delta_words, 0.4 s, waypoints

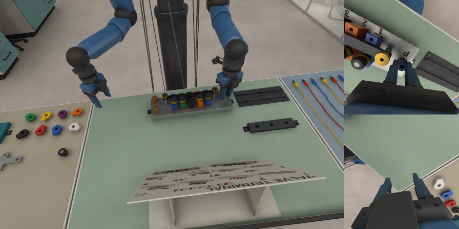R -358 572 528, 0 100 1, -39 0 -92, 60. L 198 596 544, 0 100 -1, 92 0 39, 23. Base. Camera 659, -6 80 60, 100 7 0

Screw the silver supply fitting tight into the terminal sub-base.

R left 1 away 1 tipaway 0 L left 1 away 5 tipaway 1 cw 55 close 10 B500500500
